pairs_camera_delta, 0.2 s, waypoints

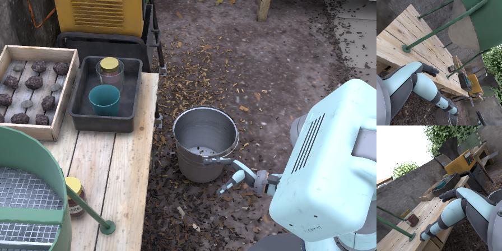R 68 139 1157, -95 28 -16, -32 -74 59, 81, tips 13 -10 103, 18 89 104, 3 90 105. L -28 470 833, 8 -82 57, 92 -16 -36, 81, tips 13 10 103, 18 -89 104, 3 -89 105. Camera 1093, 6 -65 -76

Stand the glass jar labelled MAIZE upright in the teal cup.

R: position x=-32 y=-9 z=-2 rotation rx=+4.2 ry=-1.2 rz=-7.9 | L: position x=+0 y=+1 z=+0
